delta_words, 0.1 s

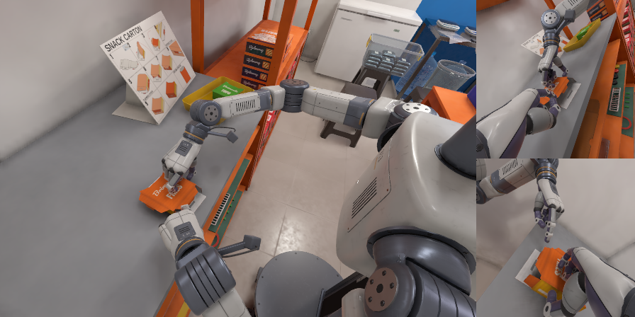R -100 550 393, -9 98 -19, -46 -21 -86, 29, tips 16 16 107, 16 78 107, 6 44 74, -10 40 66, -22 39 60. L -63 538 244, -12 97 23, 45 26 -86, 0, tips 33 -78 95, 28 -108 122, 5 -40 64, -10 -37 59, -22 -38 55. Base. Camera 579, 8 72 68, 99 -11 0

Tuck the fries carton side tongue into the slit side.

R down 2 tipaway 0 open 1t500500500i500500500m500500500r500500500l501500500 L left 24 up 2 near 8 ccw 7t500500500i501498499m500500500r500500500l500500500 B500500500
